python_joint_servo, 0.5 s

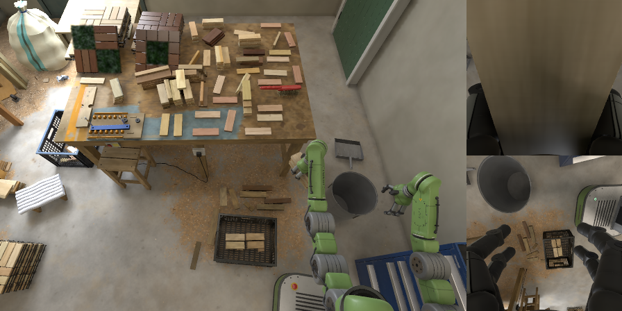R joints -6 6 70 40 111 159 -63, 559 -148 933, 0 0 -100, -100 0 0, 90, tips 18 -53 147, 18 53 147, -18 53 147, -18 -53 147. L joints 7 43 19 47 125 141 64, 659 264 900, 0 0 -100, -58 81 0, 43, tips 18 29 145, 18 -30 146, -18 -31 146, -18 29 146. Torso joints 667. Base. Camera 105 556 2091, 45 5 -89, 15 -99 2
right.servo_j([-0.101, 0.107, 1.228, 0.700, 1.935, 2.767, -1.106])
right.gripper.move(0.090)
right.move_thumb(0.018, -0.053, 0.147)
right.move_index(0.018, 0.053, 0.147)
right.move_middle(-0.018, 0.053, 0.147)
right.move_ring(-0.018, -0.053, 0.147)
left.servo_j([0.114, 0.750, 0.338, 0.828, 2.182, 2.469, 1.117])
left.gripper.move(0.043)
left.move_thumb(0.018, 0.029, 0.145)
left.move_index(0.018, -0.030, 0.146)
left.move_middle(-0.018, -0.031, 0.146)
left.move_ring(-0.018, 0.029, 0.146)
torso.move(0.667)
base.move(0.000, 0.000, 0.000)

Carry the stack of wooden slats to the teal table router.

right.servo_j([-0.101, 0.106, 1.228, 0.701, 1.936, 2.767, -1.106])
left.servo_j([0.113, 0.750, 0.342, 0.827, 2.178, 2.473, 1.114])
left.gripper.move(0.029)
left.move_thumb(0.018, 0.001, 0.134)
left.move_index(0.020, 0.007, 0.132)
left.move_middle(-0.016, 0.007, 0.130)
left.move_ring(-0.016, -0.006, 0.131)
base.move(-0.002, 0.005, -0.001)
